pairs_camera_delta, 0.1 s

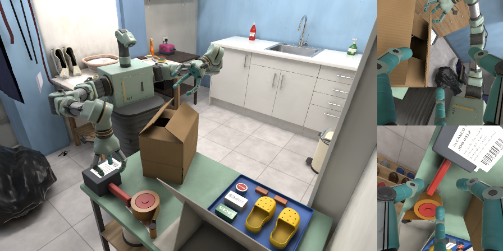R -296 161 928, -1 86 51, 65 -38 66, 60, tips 0 -38 147, 33 19 146, -33 19 146. L -41 -186 1106, -70 67 -25, -35 -63 -70, 100, tips 0 58 146, 50 -29 147, -51 -29 147. Base. Camera 1544, 1 -87 -50

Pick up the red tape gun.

R: position x=+0 y=+0 z=+0 rotation rx=+0.1 ry=+0.0 rz=+0.0 grip=+1 thumb thumb_x=+0 thumb_y=+0 thumb_z=+0 index index_x=-1 index_y=+0 index_z=+0 middle middle_x=+0 middle_y=+0 middle_z=+0 | L: position x=+0 y=+0 z=+0 grip=+1 thumb thumb_x=+0 thumb_y=+0 thumb_z=+0 index index_x=+0 index_y=+0 index_z=+0 middle middle_x=+0 middle_y=+0 middle_z=+0 | base forward=+0 left=+0 turn_left=+0.0
